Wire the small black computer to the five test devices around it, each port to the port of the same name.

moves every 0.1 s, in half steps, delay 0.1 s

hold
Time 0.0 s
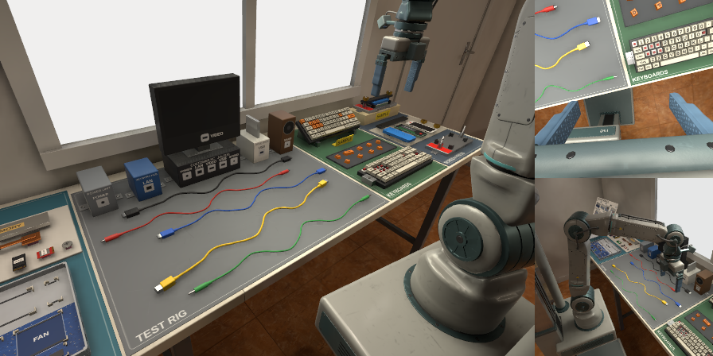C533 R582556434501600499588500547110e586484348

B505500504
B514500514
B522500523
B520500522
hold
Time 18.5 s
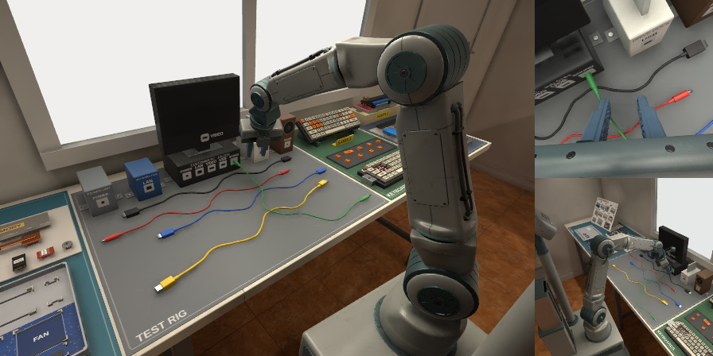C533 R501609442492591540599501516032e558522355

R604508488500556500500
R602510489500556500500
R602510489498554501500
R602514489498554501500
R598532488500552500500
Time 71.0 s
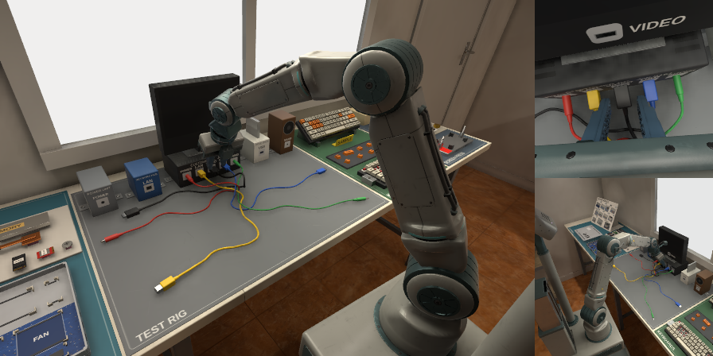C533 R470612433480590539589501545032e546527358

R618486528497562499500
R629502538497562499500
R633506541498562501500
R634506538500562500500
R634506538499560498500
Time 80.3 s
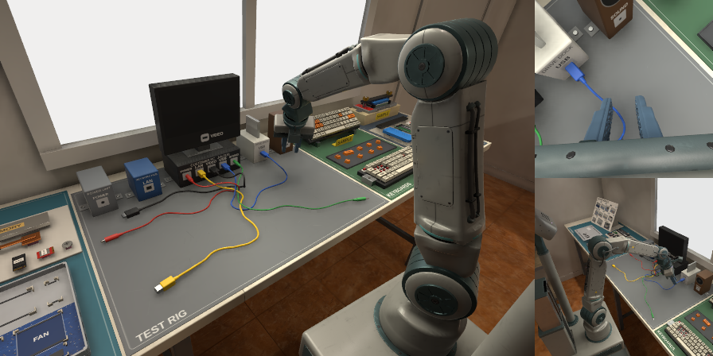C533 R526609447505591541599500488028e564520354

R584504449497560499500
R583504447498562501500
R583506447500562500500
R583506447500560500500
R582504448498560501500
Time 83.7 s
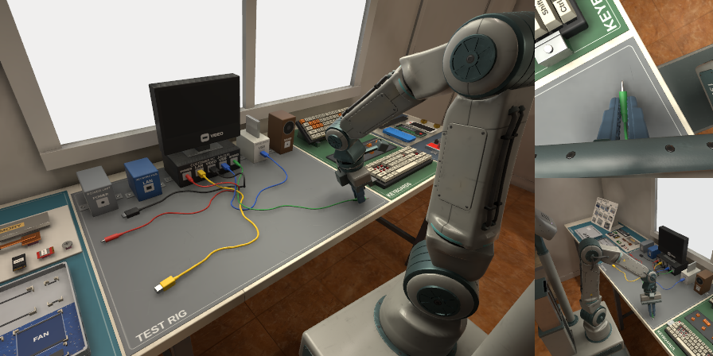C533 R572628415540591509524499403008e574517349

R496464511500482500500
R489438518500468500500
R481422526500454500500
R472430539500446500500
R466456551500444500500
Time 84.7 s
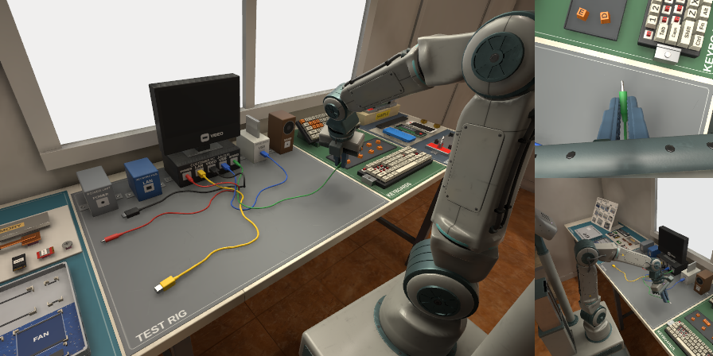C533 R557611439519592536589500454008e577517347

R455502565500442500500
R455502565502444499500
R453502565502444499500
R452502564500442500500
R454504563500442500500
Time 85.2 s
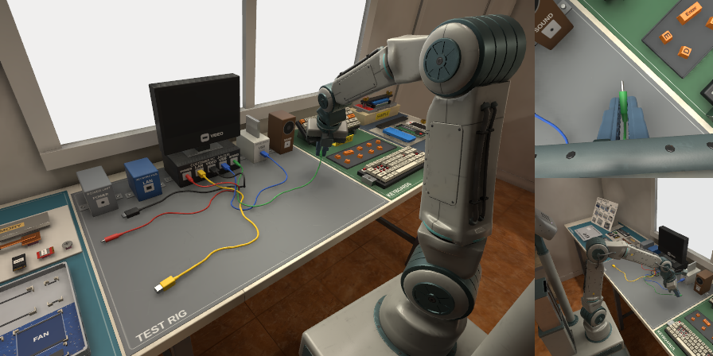C533 R544612456499592540600499504008e568520357

R455506560502442499500
R455510560502442499500
R460518553501446502500
R467532544501452502500
R472534535500464500500
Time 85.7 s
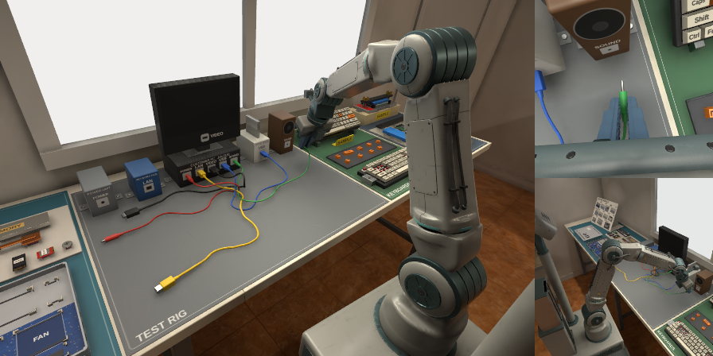C533 R533616471479592535586500551008e566526374

R473528532500476500500e485524544
R478516525500486500500
R491506513
R499500503
hold
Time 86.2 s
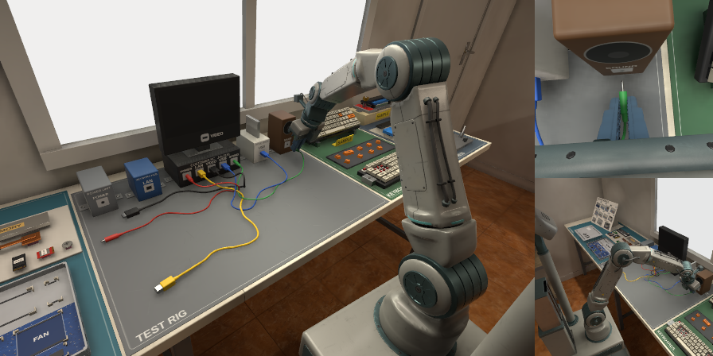C533 R529620476475592532579500561008e563530381

hold
R494500507502500499500
R491500513
R491502513
R492500512
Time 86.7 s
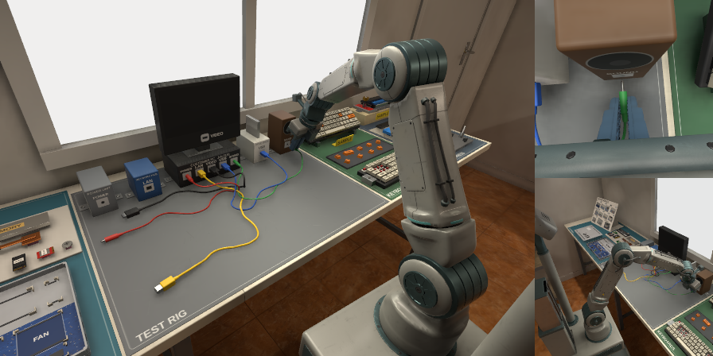C533 R527621478476592532579499561008e562531382

R491500513
R489500514
R487500515
R484500518
R480500520
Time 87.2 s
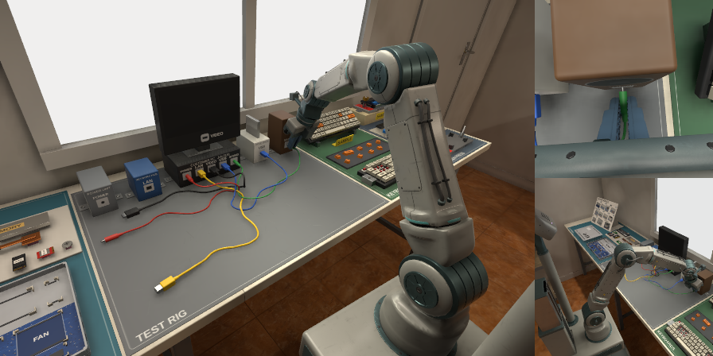C533 R526620481477592531579499561008e560533385

R479500522
R483500516
hold
R489500509
R493500503
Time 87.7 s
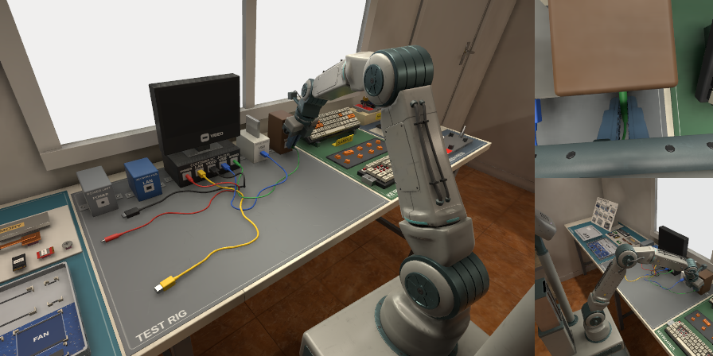C533 R525620481477592531579499561008e560534386

R497500499
R498500496
R498500496
R498500496
R500500496
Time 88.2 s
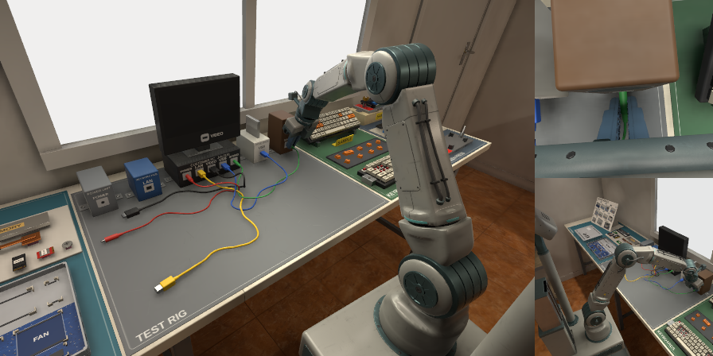C533 R525621481476592533579499561008e560533384

hold
R500500500500500500500
hold
hold
hold
R499500498500500500520
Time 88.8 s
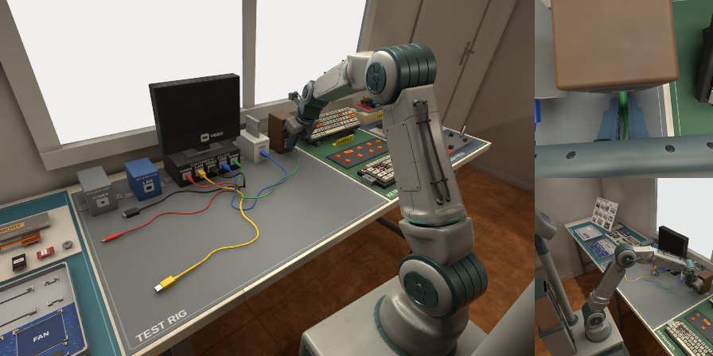C533 R525621481476591533579499561008e560533384

hold
hold
hold
R502496499
R506476493500488500500
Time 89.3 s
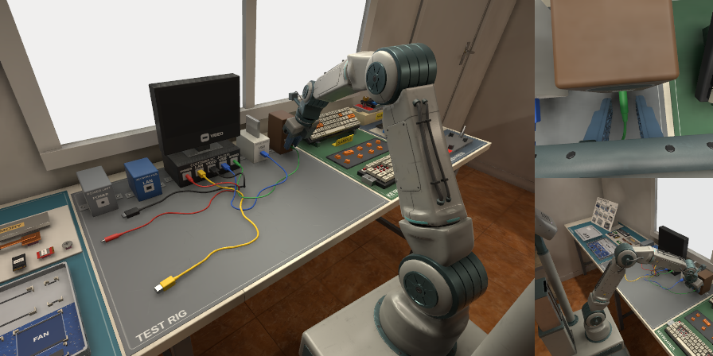C533 R525620481476591533580499561028e560532384

R509450481500476500500
R487440457500466500500
R456446432500458500500
R427468417500458500500
R413490410498464501500
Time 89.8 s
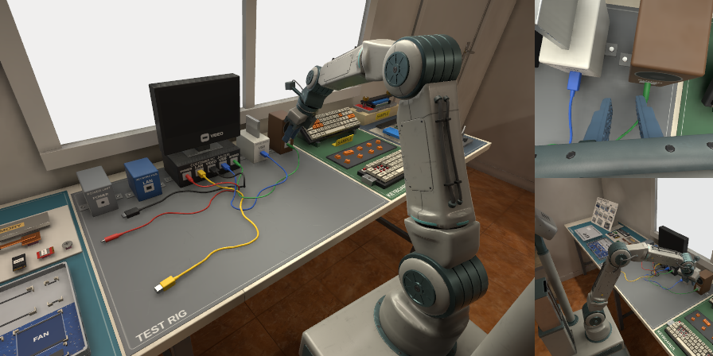C533 R518608468467591524557498582028e566527376

R403504408498468501500
R401504409500468500500
R404502410500470500500
R404504410498470501500
R406504409498470501500
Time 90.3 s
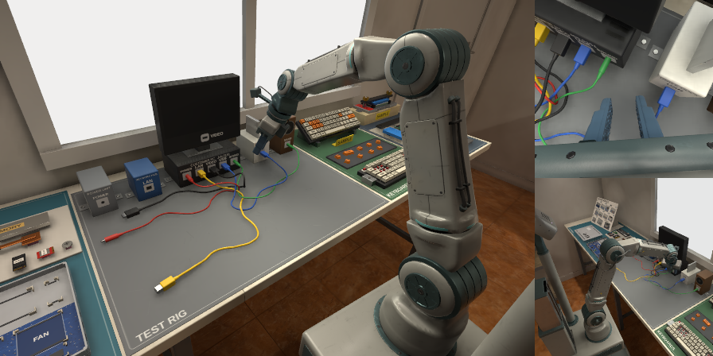C533 R492609443462591513531499595028e562525369

R406506409500468500500
R405504407500468500500
R406504409500470500500
R406502409500470500500
R406502409498470501500
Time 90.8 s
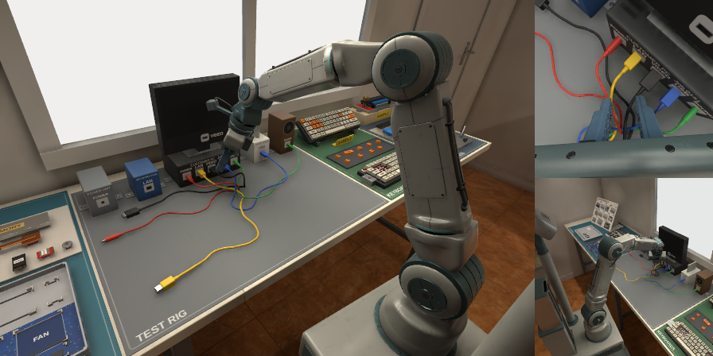C533 R467610419460592502502499600028e555526367

R406504409498468501500
R406504409500468500500
R405504407500468500500
R405504407500470500500e439528492
R408504408500470500500
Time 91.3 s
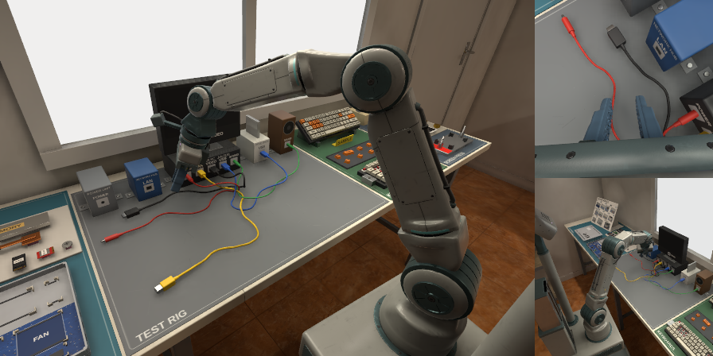C533 R441611395461592490474499596028e541532367

R408506408498468501500
R413524414498466501500
R420544420500464500500
R439552438501468502500
R460550461501474502500
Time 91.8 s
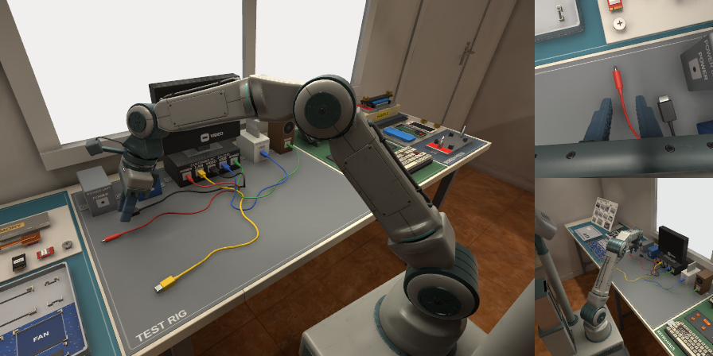C533 R419619373467592478445500584028e522545367

R484532483498484501500
hold
hold
R501498502
R498502501
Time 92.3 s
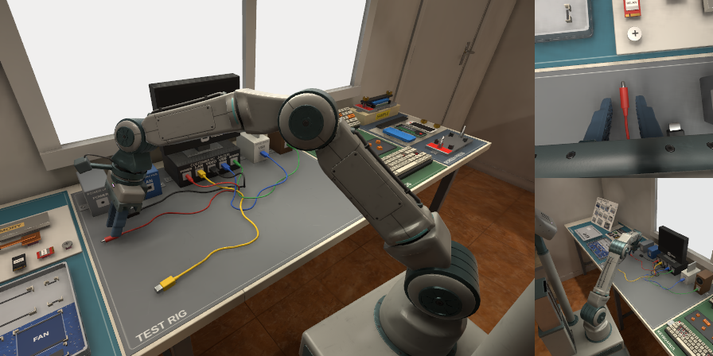C533 R417623371468591475440500580028e519549368

R497508497501500502500
R492518493
R493524494
R496524500
R500514500
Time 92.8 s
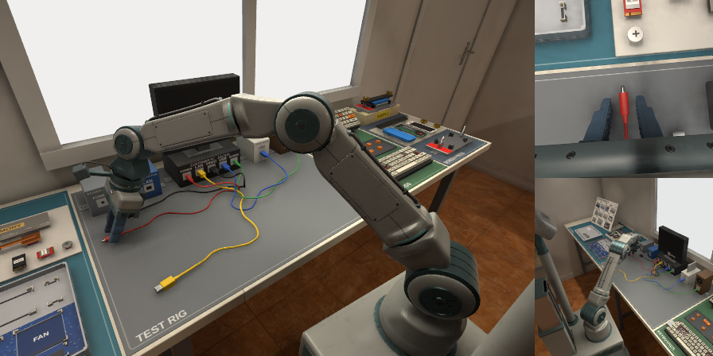C533 R416627370467591476439500580028e518551368

R500506500
hold
hold
R500506500500498500472
hold
hold
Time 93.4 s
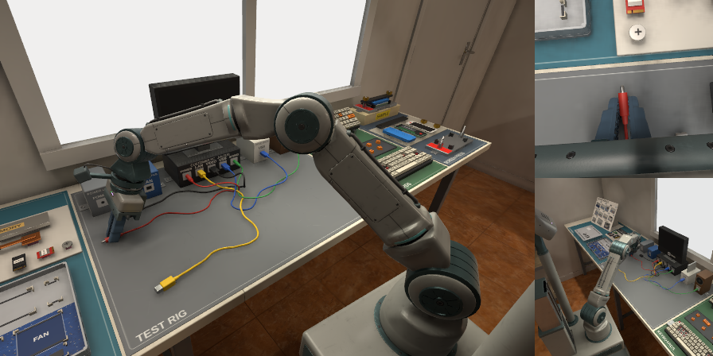C533 R416628369467591475439500579010e518551368

hold
R500494504502506499500
R500470504502514499500
R499438503500526500500
R498418505500540500500
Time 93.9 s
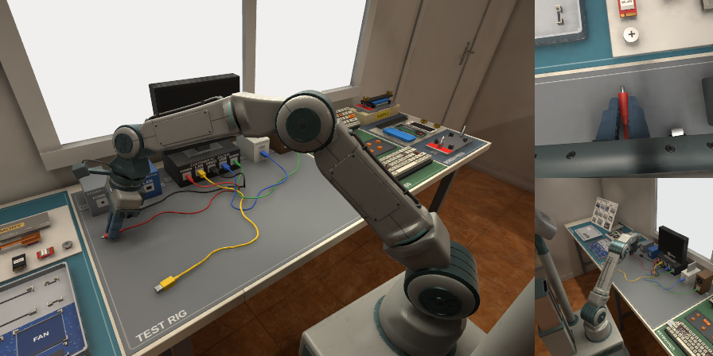C533 R416621370465591479447499585010e520548366

R494424505500550500500
R494456507501554502500
R493486510501556502500
R494502511500558500500
R493504510500558500500
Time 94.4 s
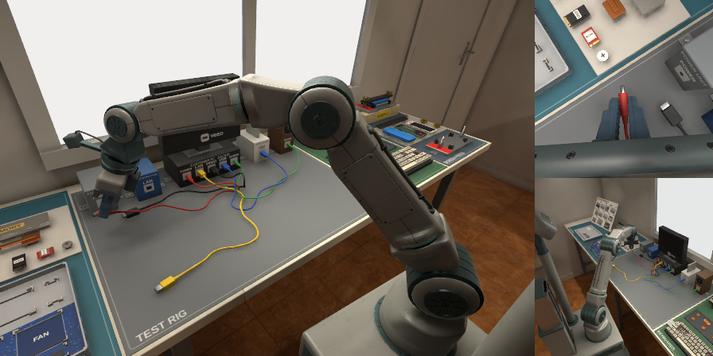C533 R414612373459591499495499600010e522542355

R495506509500558500500
R496506511501556502500
R496506511501556502500
R496506511498558501500
R496508511500558500500
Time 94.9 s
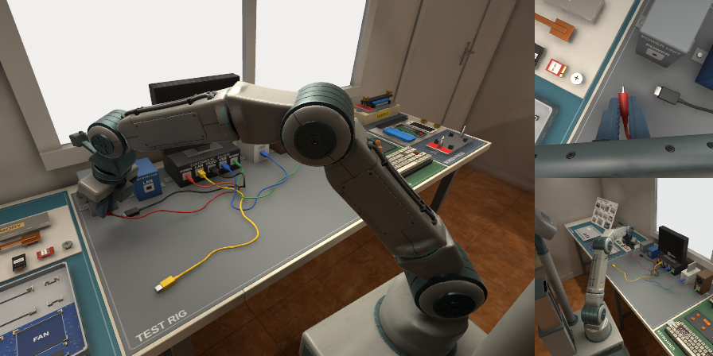C533 R413613376464591520546499589010e518543343

R493518514500554500500
R487530519500550500500
R480540529500542500500
R475534533500528500500
R478520530501514502500
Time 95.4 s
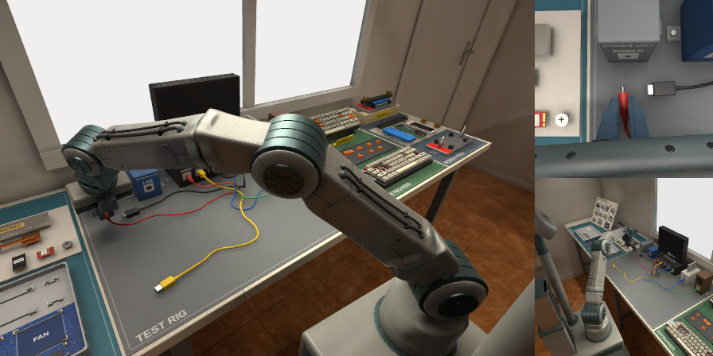C533 R409621382475591533578499563010e507555340

R488510517
hold
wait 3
R501498502
R501496502
hold
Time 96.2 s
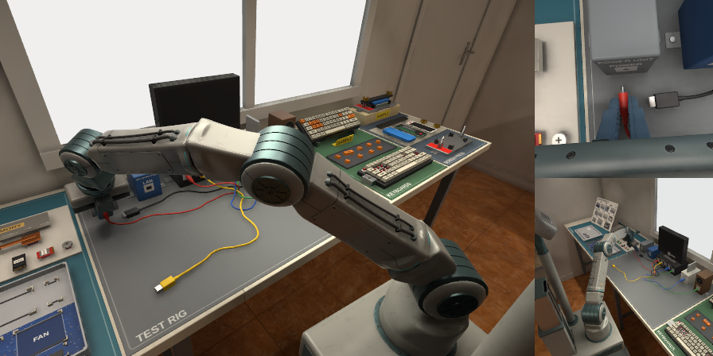C533 R407622384475591534579499561010e506558341

hold
hold
R499496512498502501500
R497492521
R496494520
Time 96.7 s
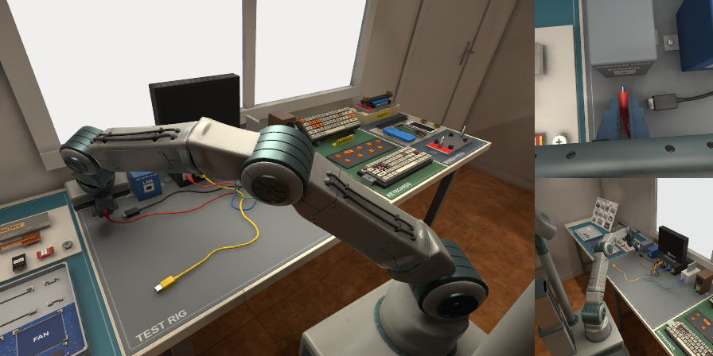C533 R407621387475591533580500560010e505558342

R493498510
R494502507
R493502510
R492500512
R491498513
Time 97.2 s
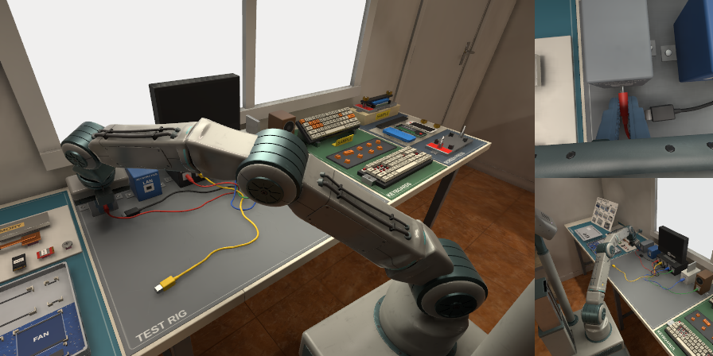C533 R405621389475591533580500560010e504561345

R490498516
R489498518
R484500523
R482500523503500503500
R487500519
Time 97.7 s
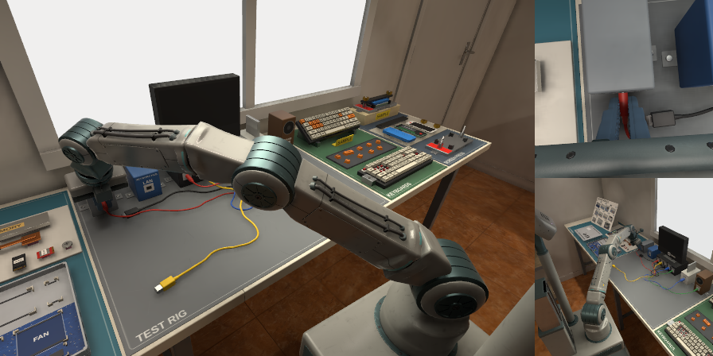C533 R404621391477592532580499560010e501566347

hold
R492500510
R495500504
R500500500
R502500499
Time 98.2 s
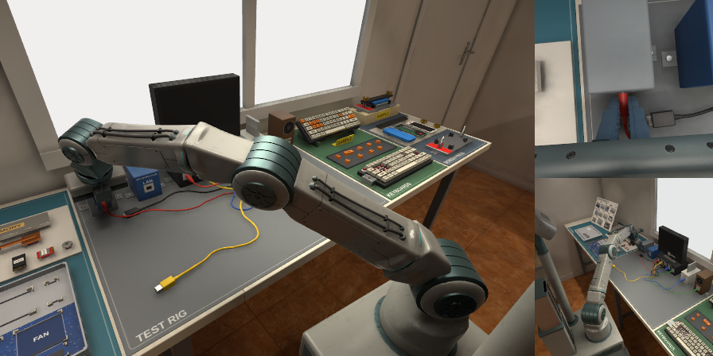C533 R404621391476591533580500560010e502564346

R503500501
R502498499
hold
hold
R502498499500500500520
hold
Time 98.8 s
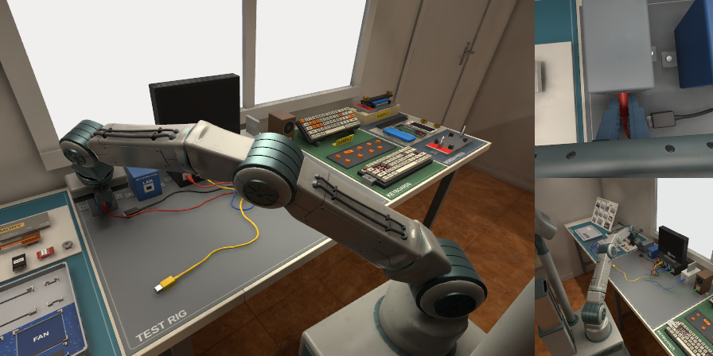C533 R404621391475591533580500560015e503563346

R502498499
hold
R502492499500494500500
R505478496502482499500
R510460493501470497500
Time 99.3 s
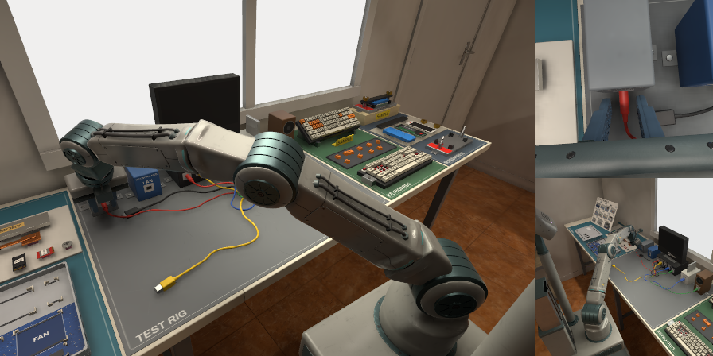C533 R404619390474591532577500563030e504560346

R515446489501456497500
R514452492503448497500e537454509
R515472500504446498500
R514494507504446498500
R517502512504446498500
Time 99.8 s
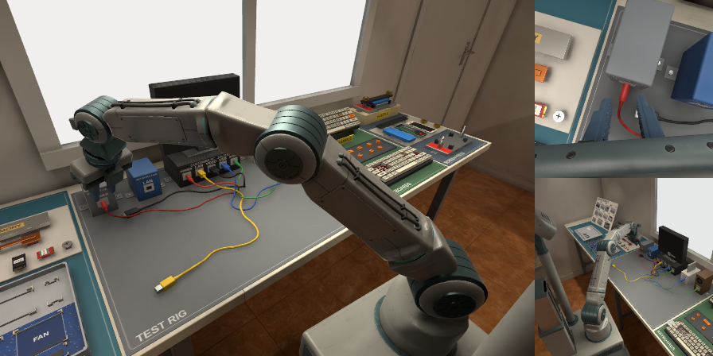C533 R408610388464591521544496590030e513549350

R518504510504446498500
R518508511504446498500
R517506514504446498500
R517506512504444500500
R518508511504444500500
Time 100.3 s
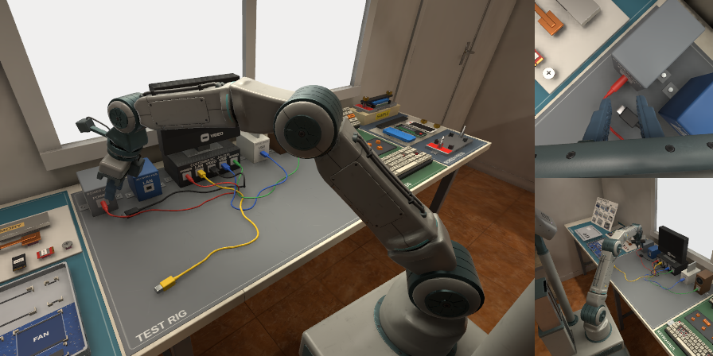C533 R412611391459591504494493600030e519546362

R518508511503446501500
R518514511503446501500
R519528509503446501500
R519536507503454501500
R513536505503466501500
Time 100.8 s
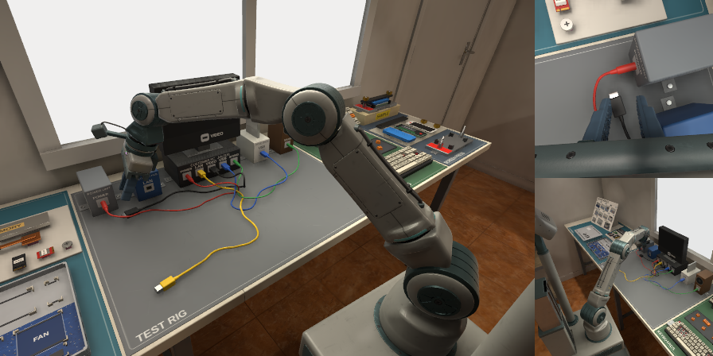C533 R417616394460591486447490584030e522549374

R509524500503478501500
R504512500
R500502500500498500500
hold
hold
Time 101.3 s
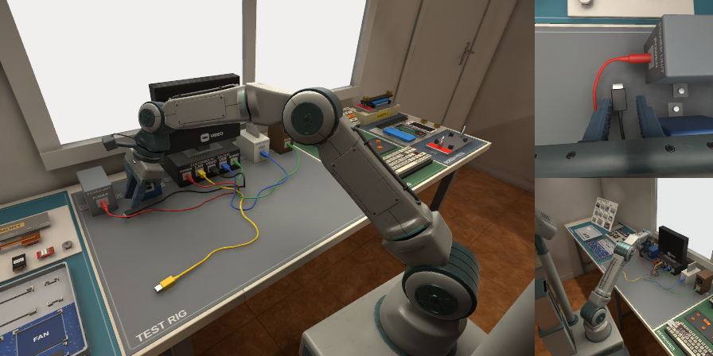C533 R419620394462591482436488576030e522551376

R499516494
R499530487500498500500
R502534486
R507526490499500498500
R510518489494500496500
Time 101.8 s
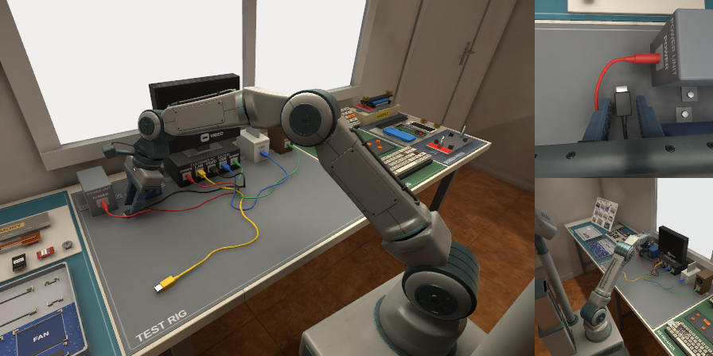C533 R419626392462591482436489576030e522551376

R511510486490500492500
R513508485489500490500
R510510489489500490500
R507512490490500493500
hold
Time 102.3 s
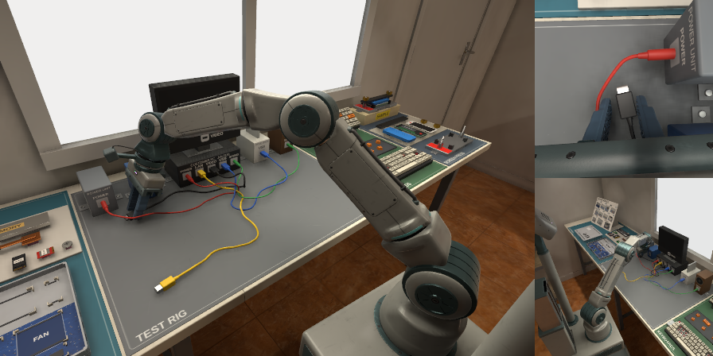C533 R421626390468592476435497576030e521553377

hold
hold
R506508493495498498500
R509504491495492498500
R514502487495478498500
R517500488496464500500
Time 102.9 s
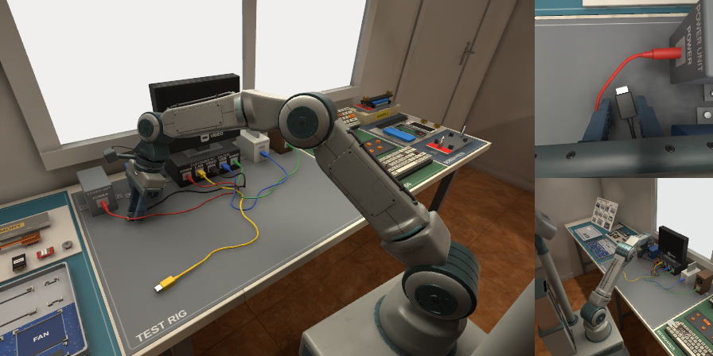C533 R422627388471592473432499573030e521554378

R512506492498470501500
R504510498500484500500
R502506499
hold
hold
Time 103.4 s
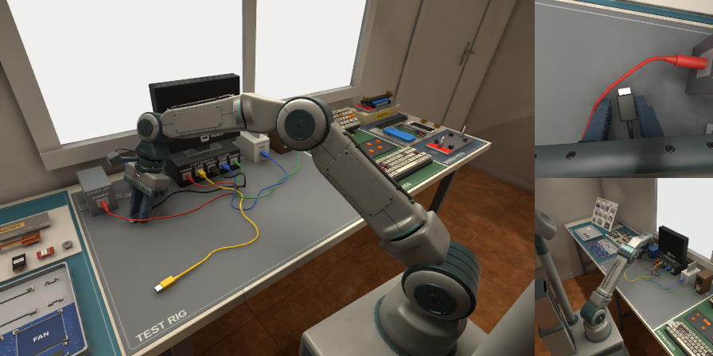C533 R424627387476591468420500560030e520556380

hold
R501504502500500500470
hold
hold
hold
R505488506500504500500
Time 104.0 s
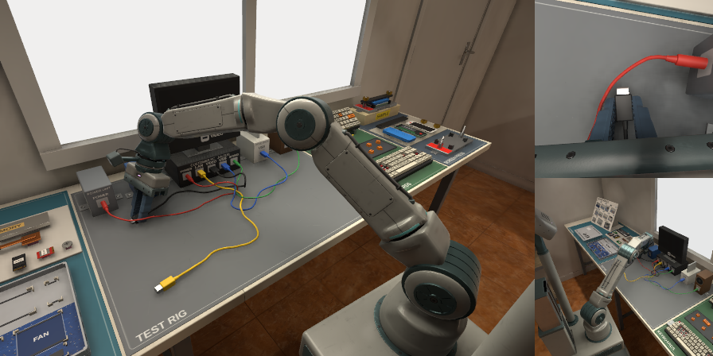C533 R424627387476591467420500559020e520556380

R513462514500510500500
R522424521500520500500
R525394522500534500500
R530394528500548500500
R542418538500556500500
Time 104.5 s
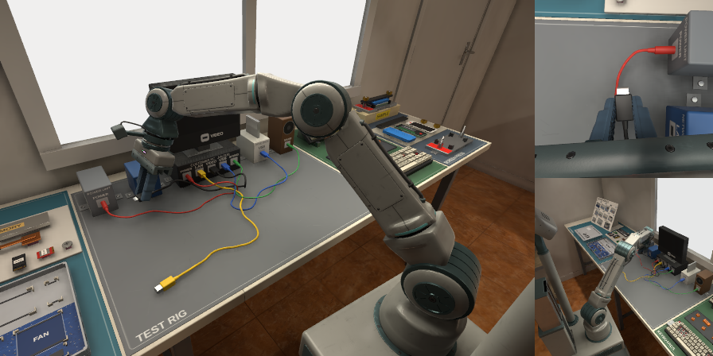C533 R430608392468591474437500577020e529544376

R549448550500560500500
R554472557500562500500
R555486558499562498500
R558488559499560498500
R558488559500560500500
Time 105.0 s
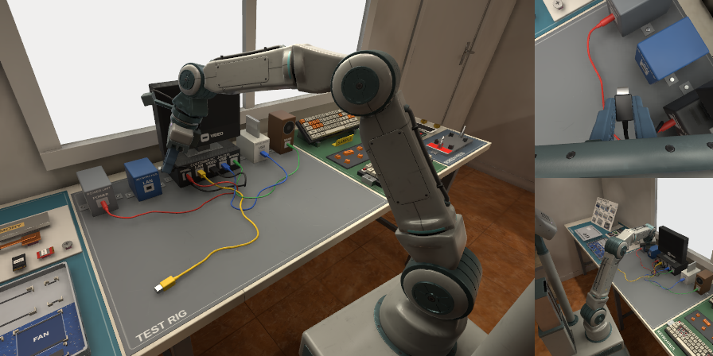C533 R444600407460591495488500599020e543531368

R560488559500562500500
R560488559500562500500
R560488559502560499500
R561488558501560497500
R559488557499560498500
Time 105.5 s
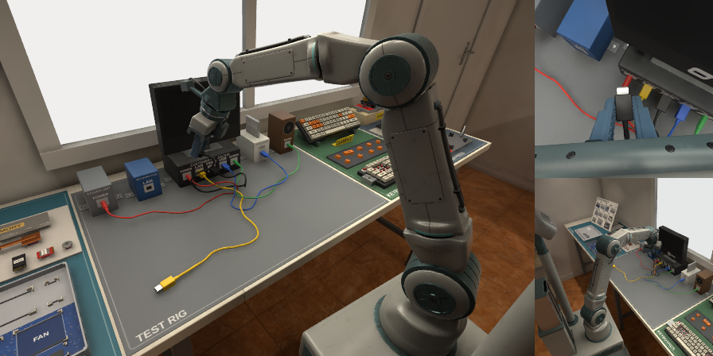C533 R460597423463591518544500590020e551526361

R546496554499558498500
R521504547500554500500
R496512544500544500500
R481514540500528500500
R478508530502516499500
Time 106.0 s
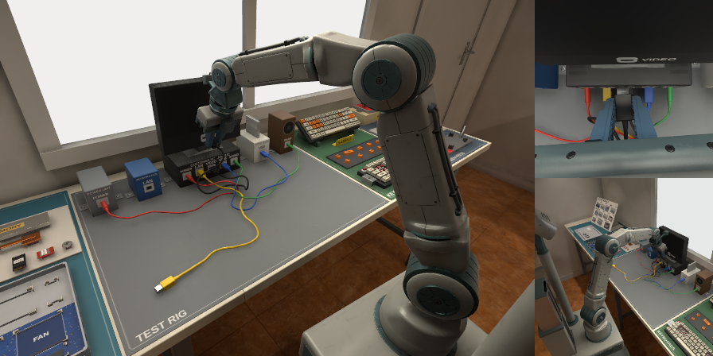C533 R464598435474592531577500563020e545528362

R489504514
hold
hold
hold
R499496507503500503500
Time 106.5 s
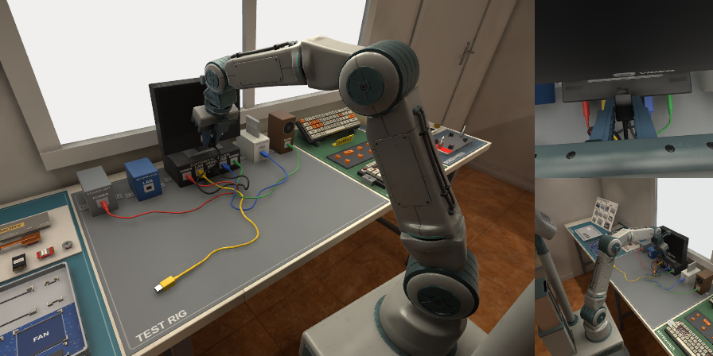C533 R463599437476591533579499561020e543529363

R498494514507500506500
R497496512
R495498509
R493500508501500502500
R493500510
